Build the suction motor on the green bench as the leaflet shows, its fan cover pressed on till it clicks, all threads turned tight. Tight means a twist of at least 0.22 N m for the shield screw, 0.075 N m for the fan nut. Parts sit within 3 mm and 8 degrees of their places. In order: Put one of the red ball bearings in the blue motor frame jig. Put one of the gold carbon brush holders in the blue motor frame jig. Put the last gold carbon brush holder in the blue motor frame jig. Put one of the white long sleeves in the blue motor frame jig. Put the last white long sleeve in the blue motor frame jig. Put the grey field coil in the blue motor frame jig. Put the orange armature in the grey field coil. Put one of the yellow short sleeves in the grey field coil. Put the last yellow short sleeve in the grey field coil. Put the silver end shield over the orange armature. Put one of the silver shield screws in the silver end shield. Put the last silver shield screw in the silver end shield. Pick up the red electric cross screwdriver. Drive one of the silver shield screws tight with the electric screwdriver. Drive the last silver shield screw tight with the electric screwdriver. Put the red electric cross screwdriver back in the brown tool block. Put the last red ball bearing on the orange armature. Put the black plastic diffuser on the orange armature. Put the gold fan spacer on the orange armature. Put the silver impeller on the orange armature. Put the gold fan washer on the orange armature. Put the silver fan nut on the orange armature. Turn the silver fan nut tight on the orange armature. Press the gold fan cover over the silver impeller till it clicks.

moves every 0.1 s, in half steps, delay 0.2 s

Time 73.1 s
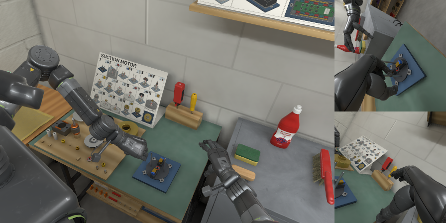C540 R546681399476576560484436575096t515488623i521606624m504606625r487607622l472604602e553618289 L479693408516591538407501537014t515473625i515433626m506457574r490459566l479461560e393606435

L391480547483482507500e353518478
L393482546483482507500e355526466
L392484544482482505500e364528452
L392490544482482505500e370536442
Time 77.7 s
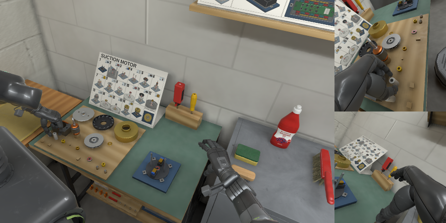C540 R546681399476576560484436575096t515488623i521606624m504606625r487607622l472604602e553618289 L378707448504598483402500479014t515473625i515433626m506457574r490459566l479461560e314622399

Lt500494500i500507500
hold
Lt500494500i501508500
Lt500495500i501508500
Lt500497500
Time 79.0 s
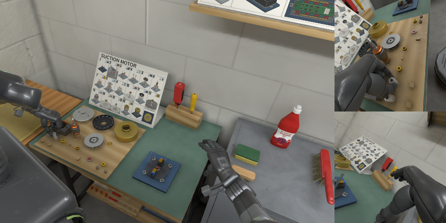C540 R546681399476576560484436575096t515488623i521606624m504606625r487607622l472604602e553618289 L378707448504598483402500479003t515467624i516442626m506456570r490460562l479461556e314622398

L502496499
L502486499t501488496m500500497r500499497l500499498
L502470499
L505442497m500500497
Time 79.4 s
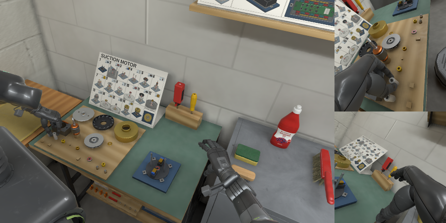C540 R546681399476576560484436575096t515488623i521606624m504606625r487607622l472604602e553618289 L378707448504598483402500479003t515467625i516442626m506456567r490460559l479461554e314622398

L515418494
L540408485m500499498r499499499l500499499
L564414479
L589438471500498500500
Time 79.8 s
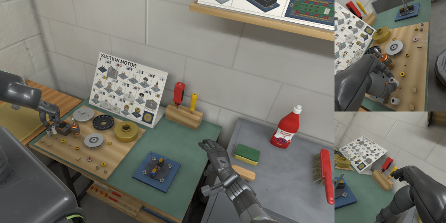C540 R546681399476576560484436575096t515488623i521606624m504606625r487607622l472604602e553618289 L380695447504599483402500478003t515467624i516442626m506456564r490459557l479460552e312622395

L604462465r500499499l500499499
L614480462499496498500
L612486463
L612490463500496500500
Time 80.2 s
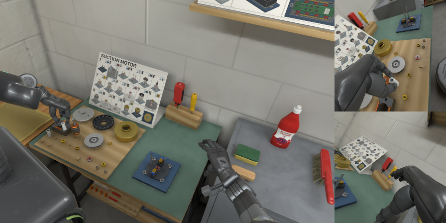C540 R546681399476576560484436575096t515488623i521606624m504606625r487607622l472604602e553618289 L398684441504599483403500478003t515467624i516442626m506455563r490458556l478459551e313621397

L612490463500496500500
L614490462
L613488460499496498500e574486571
L613488460
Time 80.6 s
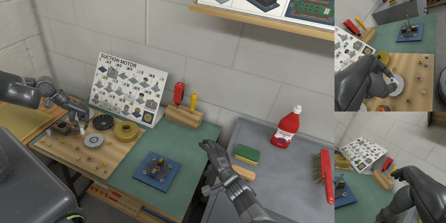C540 R546681399476576560484436575096t515488623i521606624m504606625r487607622l472604602e553618289 L421682434504599483403500475003t515467624i516442626m506455563r490458556l478458551e322620409

L614488462500496500500
L611490461500496500500
L613490460
L611490461501496497500
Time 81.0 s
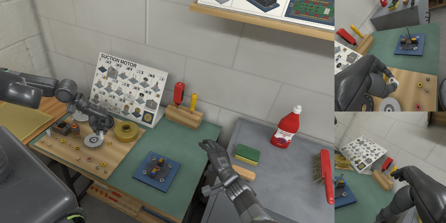C540 R546681399476576560484436575096t515488623i521606624m504606625r487607622l472604602e553618289 L443680427504598483404499473003t515467624i516442626m506455563r490458556l478458551e339617423

L609490462500494500500e615490539
L609488462e619490530
L609488462502496499500e619490521
L611488461501496497500e620496511
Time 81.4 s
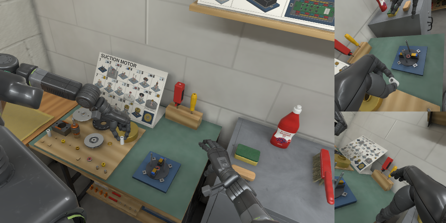C540 R546681399476576560484436575096t515488623i521606624m504606625r487607622l472604602e553618289 L466679419504598483404499470003t515467624i516442626m506455563r490458556l478458551e361616433

L611488461501496497500e618498503
L609488462e618498494
L608492463500496500500e616500486
L600496466e606502480
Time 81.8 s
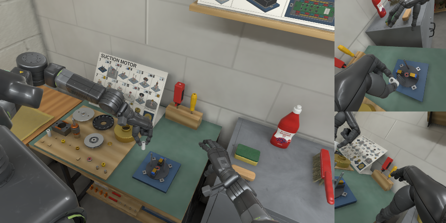C540 R546681399476576560484436575096t515488623i521606624m504606625r487607622l472604602e553618289 L489677412505598483405500468003t515467624i516442626m506455563r490458556l478458551e386614436

L585502471
L549516482501498497500
L517522493
L498518501
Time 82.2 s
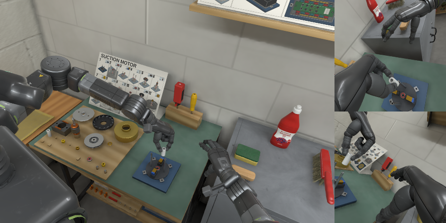C540 R547681399476576560484436575096t515488623i521606624m504606625r487607622l472604602e553618289 L508677406505598483406499467003t515467624i516442626m506455563r490458556l478458551e407614432

hold
hold
L497498499
hold
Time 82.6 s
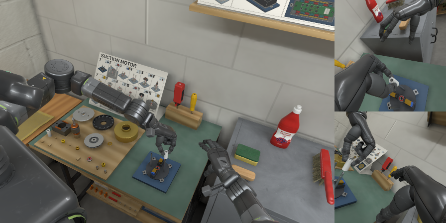C540 R546681399476576560484436575096t515488623i521606624m504606625r487607622l472604602e553618289 L509680406506598483406500466003t515467624i516442626m506455563r490458556l478458551e410617432

hold
L496498500
hold
hold
hold
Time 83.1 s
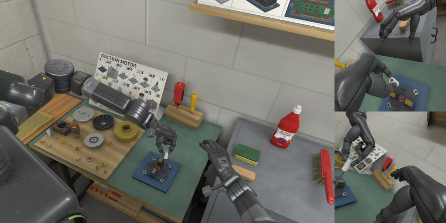C540 R547681399476576560484436575096t515488623i521606624m504606625r487607622l472604602e553618289 L509680405506598483406500466003t515467624i516442626m506455563r490458556l478458551e410617432

hold
L494498501
hold
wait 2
L497500499
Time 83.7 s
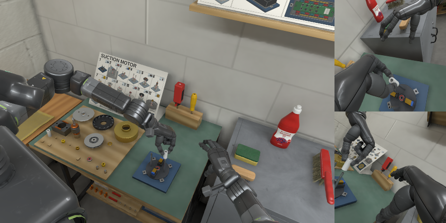C540 R546681399476576560484436575096t515488623i521606624m504606625r487607622l472604602e553618289 L509680406506598483406500466003t515467624i516442626m506455563r490458556l478458551e409617432

L499504498502500499500
L499506498
L497506499
hold
hold
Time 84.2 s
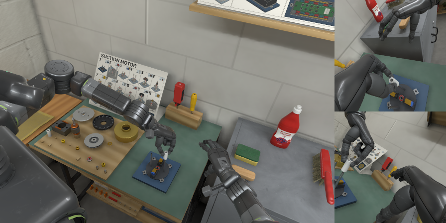C540 R546681399476576560484436575096t515488623i521606624m504606625r487607622l472604602e553618289 L509682406506599484406501466003t515467624i516442626m506455563r490458556l478458551e409618432

L498500501
hold
L497498499
hold
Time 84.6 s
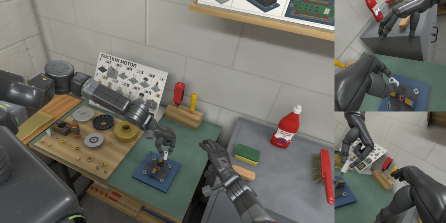C540 R546681399476576560484436575096t515488623i521606624m504606625r487607622l472604602e553618289 L509682406506599484406501466003t515467624i516442626m506455563r490458556l478458551e409618432

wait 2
L497502499
L497508499
L497510499
L497508499
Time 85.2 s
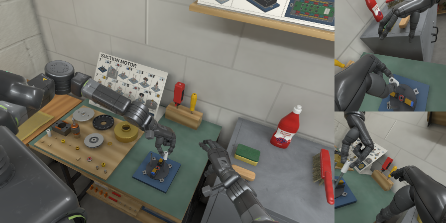C540 R546681399476576560484436575096t515488623i521606624m504606625r487607622l472604602e553618289 L509683406506599484406501466003t515467624i516442626m506455563r490458556l478458551e409618432

L498504501502500499500
hold
hold
L497498499
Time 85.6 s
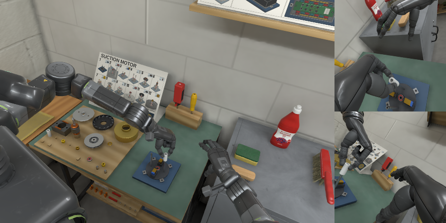C540 R546681399476576560484436575096t515488623i521606624m504606625r487607622l472604602e553618289 L509685406507599485406501466003t515467624i516442626m506455563r490458556l478458551e410620432

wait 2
L497508499
L497520499
L497534499
L497542499
L497548499e507524496
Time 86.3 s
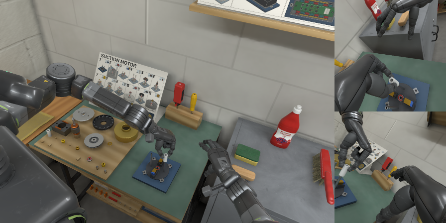C540 R546681399476576560484436575096t515488623i521606624m504606625r487607622l472604602e553618289 L509687406507599485406501466003t515467624i516442626m506455563r490458556l478458551e410621432

L497548499
L497546499
L496544500
L496538500
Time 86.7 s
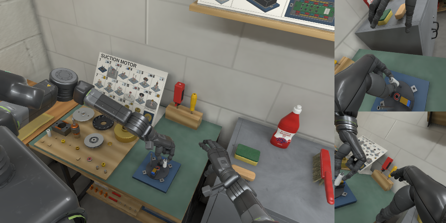C540 R546681399476576560484436575096t515488623i521606624m504606625r487607622l472604602e553618289 L509696406506599485406501467003t515467624i516442626m506455563r490458556l478458551e411626431

L497530499
L497516499
hold
hold
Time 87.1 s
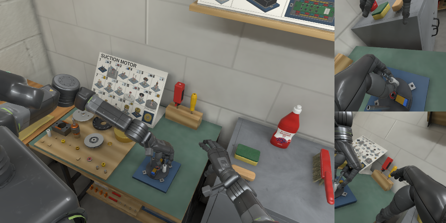C540 R546681399476576560484436575096t515488623i521606624m504606625r487607622l472604602e553618289 L509704406507599485406501466003t515467624i516442626m506455563r490458556l478458551e411632430

hold
Lt501494498i501506498
Lt500501500i500501500
Li500499500
Lt500501500i500498500
Lt500502500i500498500
Lt500503500i500497500
Lt500505500i499494499m500502503r500500503l500501503
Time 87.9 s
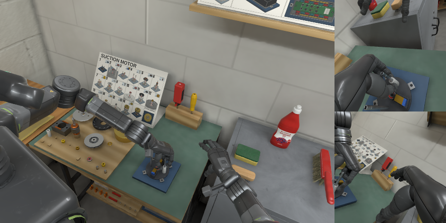C540 R546681399476576560484436575096t515488623i521606624m504606625r487607622l472604602e553618289 L509705406507599485406501466007t516469624i516439626m506455563r490458556l478458551e411632430

Lt500503500m500502505r500501504
Lt500501500m500501508r500502507l501502506
Li500499500l501501503
Lm500500504r500500504
Lm500500502r500500502l500500502
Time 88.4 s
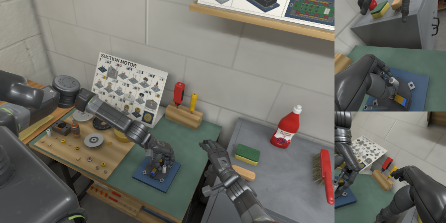C540 R546681399476576560484436575096t515488623i521606624m504606625r487607622l472604602e553618289 L509705406507599485406501466013t515473624i515434625m507457568r490459560l478460554e411632430

Li500501500m500500502r500500502l500500503
Lm500500502r500500502l500500502
Lr500500502l500500502
L497496499t500501500i500499500m500499501
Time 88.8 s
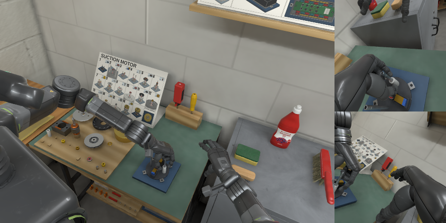C540 R546681399476576560484436575096t515488623i521606624m504606625r487607622l472604602e553618289 L509705406507599485406501466012t515472624i515434625m507457573r490459565l478460558e411632430

L497484499
L497466499
L492438502e493458508
L482416505e482442512
L461402512e460434518
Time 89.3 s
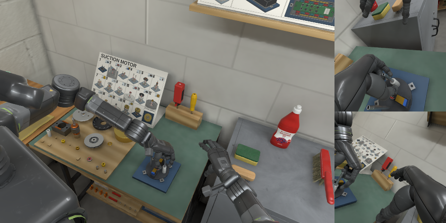C540 R546681399476576560484436575096t515488623i521606624m504606625r487607622l472604602e553618289 L509702406507599485406501466014t515473624i515433625m507456574r490459566l478461559e411631430

L439406518
L413426528498506501500
L398452534498512501500
L386474538498514501500
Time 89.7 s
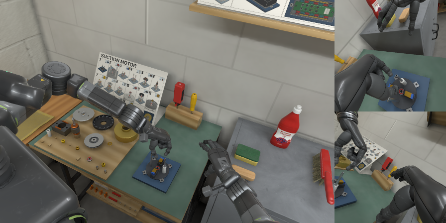C540 R547681399476576560484436575096t515488623i521606624m504606625r487607622l472604602e553618289 L502685408507599485406502466014t515473624i515433625m507456574r490459566l478461559e403619434

L383488537498512501500e382484501
L382494538498510501500
L382496538499510503500
L382498538499510503500
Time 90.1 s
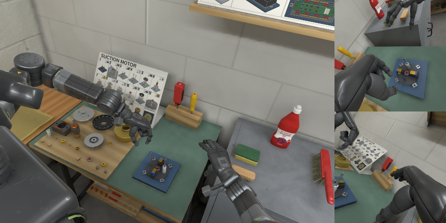C540 R546681399476576560484436575096t515488623i521606624m504606625r487607622l472604602e553618289 L481678415506599484404501474014t515473624i515433625m507456574r490459566l478461559e380614436

L382498538500510500500
L382500538500510500500e383504457
L383502537500510500500
L386504538498510501500
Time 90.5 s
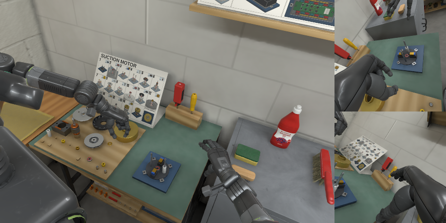C540 R546681399476576560484436575096t515488623i521606624m504606625r487607622l472604602e553618289 L458678423504599484402501480014t515473624i515433625m507456574r490459566l478461559e355615431

L384508539499508503500
L386508538499510503500
L385510536499510503500
L386512538500510500500
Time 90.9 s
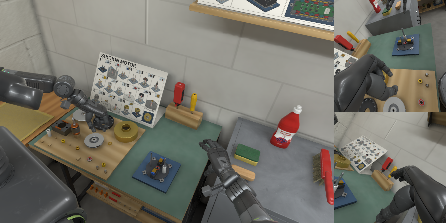C540 R546681399476576560484436575096t515488623i521606624m504606625r487607622l472604602e553618289 L435679430503599483401501486014t515473624i515433625m507456574r490459566l478461559e335617420

L386514538500510500500
L388516537501510502500
L387516535499510503500
L388518537499510503500
